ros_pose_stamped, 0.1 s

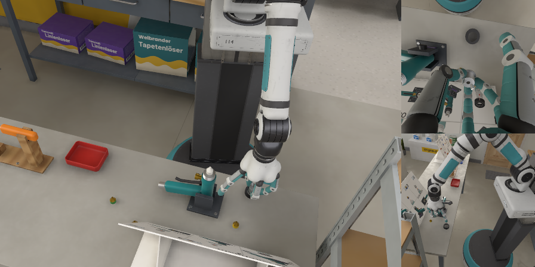R 585 27 937, 0 0 -100, 87 49 0, 20, tips 0 -18 146, 90 -29 145, 11 15 146, -10 14 147, -90 -29 145. Base. Camera 1163 -165 1779, -68 3 -73, -1 100 6
pose: {position: {x: 0.5847, y: 0.0266, z: 0.9366}, orientation: {x: -0.504, y: -0.864, z: 0.002, w: 0.000}}
gripper: {position: 0.0203}
thumb: {thumb_x: 0.0000, thumb_y: -0.0180, thumb_z: 0.1463}
index: {index_x: 0.0903, index_y: -0.0292, index_z: 0.1446}
middle: {middle_x: 0.0112, middle_y: 0.0151, middle_z: 0.1462}
ring: {ring_x: -0.0104, ring_y: 0.0144, ring_z: 0.1470}
little: {little_x: -0.0902, little_y: -0.0294, little_z: 0.1447}
base: {forward: 0.0000, left: 0.0000, turn_left: 0.000}

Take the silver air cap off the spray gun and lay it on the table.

pose: {position: {x: 0.5912, y: 0.0530, z: 0.9106}, orientation: {x: -0.570, y: -0.821, z: -0.001, w: 0.000}}
gripper: {position: 0.0059}
thumb: {thumb_x: 0.0000, thumb_y: -0.0070, thumb_z: 0.1404}
index: {index_x: 0.0895, index_y: -0.0289, index_z: 0.1449}
middle: {middle_x: 0.0055, middle_y: 0.0082, middle_z: 0.1422}
ring: {ring_x: -0.0044, ring_y: 0.0047, ring_z: 0.1411}
little: {little_x: -0.0893, little_y: -0.0290, little_z: 0.1450}
